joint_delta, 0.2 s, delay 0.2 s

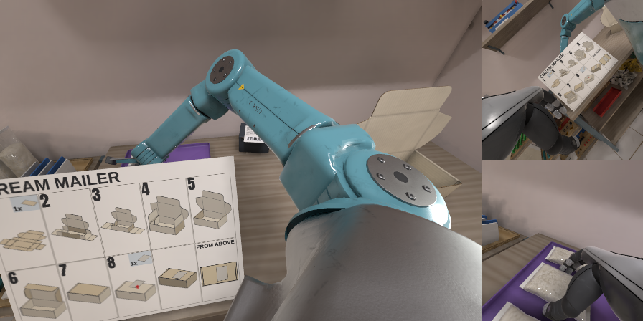R joints -67 140 40 85 40 -45 146, 673 -356 22, 40 20 -90, 57 -82 7, 68, tips 15 5 124, 22 88 125, 4 89 125. L joints 41 68 0 133 105 -82 -9, 379 242 235, 6 -12 -99, -46 88 -14, 49, tips 15 -15 124, 21 -79 125, 4 -79 126. Torso joints 233. Base. Head -62 40. Camera 139 -75 497, 36 -68 -64, -88 -47 0

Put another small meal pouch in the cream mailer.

R500500500500500500500481t502537494i499477497m500487499 L501500499500500500500499t500500500i500500500m500500500 B500500500
